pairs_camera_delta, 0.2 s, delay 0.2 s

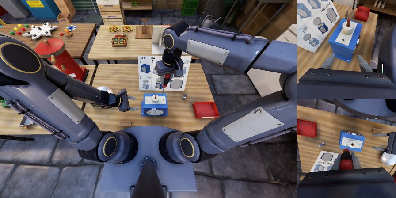R 90 -97 517, 0 47 88, -96 25 -13, 29. L -89 32 665, 67 15 73, 30 84 -45, 72. Base. Head 0 62. Camera 788, 0 -47 -88

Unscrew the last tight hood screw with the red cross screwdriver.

R: position x=+18 y=+13 z=+25 rotation rx=+0.4 ry=+24.2 rz=+45.4 grip=-29 | L: position x=+0 y=+0 z=+0 | base forward=+0 left=+0 turn_left=+0.0 | head pan=+0.1 tilt=-0.1
